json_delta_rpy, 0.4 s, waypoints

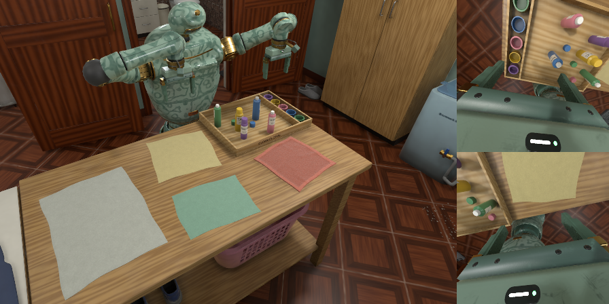R 382 -154 210, 0 0 -100, 0 -100 0, 110. L 467 286 232, 0 0 -100, 0 -100 0, 110. Base. Camera 1393 -556 795, -65 41 -64, 53 85 0

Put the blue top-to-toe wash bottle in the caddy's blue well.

{"right": {"position": {"x": -0.1, "y": 0.2, "z": 0.1}}, "left": {"position": {"x": -3.2, "y": -26.4, "z": -22.6}, "rotation": {"roll": -0.1, "pitch": -0.2, "yaw": 0.0}, "grip": 0.80}, "base": {"forward": 0.2, "left": -0.3, "turn_left": 0.0}}
